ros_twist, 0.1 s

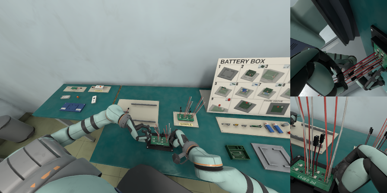R 342 53 25, -9 54 -83, 96 28 8, 0, tips 18 37 68, 14 42 105, 5 37 63. L 304 126 105, 53 -82 -20, 82 56 -12, 0, tips 14 -30 91, 15 -47 92, 5 -37 59. Base. Head 29 39. Camera 162 42 532, 55 37 -75, 47 -88 -9

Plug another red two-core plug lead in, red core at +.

right_twist: {linear: {x: 0.000, y: 0.000, z: 0.000}, angular: {x: 0.00, y: 0.00, z: 0.00}}
right_gripper: {position: 0.000}
right_thumb: {thumb_x: 0.000, thumb_y: 0.000, thumb_z: 0.000}
right_index: {index_x: 0.000, index_y: 0.000, index_z: 0.000}
right_middle: {middle_x: 0.000, middle_y: 0.000, middle_z: 0.000}
left_twist: {linear: {x: 0.001, y: -0.009, z: -0.003}, angular: {x: 0.00, y: 0.00, z: 0.00}}
left_gripper: {position: 0.000}
left_thumb: {thumb_x: 0.000, thumb_y: 0.000, thumb_z: 0.000}
left_index: {index_x: 0.000, index_y: 0.000, index_z: 0.000}
left_middle: {middle_x: 0.000, middle_y: 0.000, middle_z: 0.000}
cmd_vel: {linear: {x: 0.000, y: 0.000}, angular: {z: 0.00}}
head: {pan: 0.00, tilt: 0.00}
